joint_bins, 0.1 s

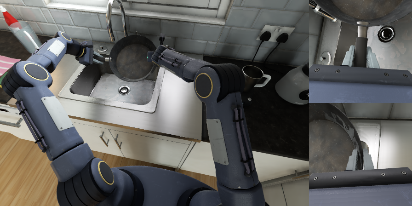R joints -33 67 -4 56 -56 25 58, 722 139 103, 75 22 -62, 23 -97 -7, 12. L joints 39 51 23 46 1 59 -120, 670 459 77, 52 -36 -77, -85 -18 -49, 26. Torso joints 536. Camera 46 17 630, 57 11 -81, 20 -98 0

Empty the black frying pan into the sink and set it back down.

137 132 145 116 141 146 104 0 121 131 121 119 123 142 140 1 128
